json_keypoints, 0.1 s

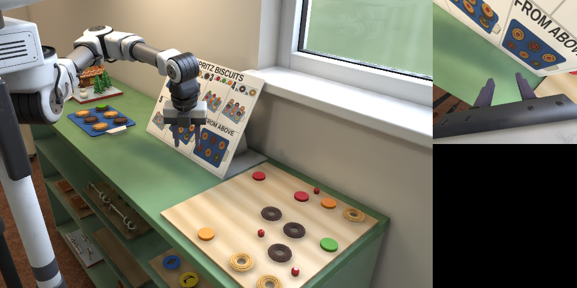R 558 -159 100, 12 10 -99, 60 -80 0, 46. Camera -80 -787 560, 69 56 -46, 64 -77 0
{"arm": {"points": [543.2, -170.5, 219.0, 538.2, -132.5, 100.6, 578.1, -185.4, 100.4]}}

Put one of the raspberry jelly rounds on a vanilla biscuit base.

{"arm": {"points": [541.5, -225.4, 217.9, 537.5, -187.2, 99.5, 579.0, -238.8, 99.9]}}
